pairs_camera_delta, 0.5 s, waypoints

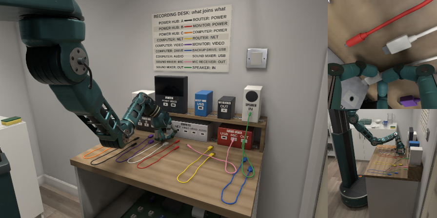R 6 154 1077, 18 87 46, -98 12 16, 13, tips 0 -18 137, 7 4 130, -15 9 137. Base. Camera 430, -2 -97 -26

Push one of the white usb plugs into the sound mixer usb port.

position x=-1 y=-31 z=-8 rotation rx=+0.1 ry=+0.0 rz=-0.1 grip=-13 thumb thumb_x=+0 thumb_y=+8 thumb_z=-5 index index_x=+0 index_y=+0 index_z=+1 middle middle_x=+11 middle_y=-7 middle_z=-7 | base forward=+0 left=+0 turn_left=+0.0
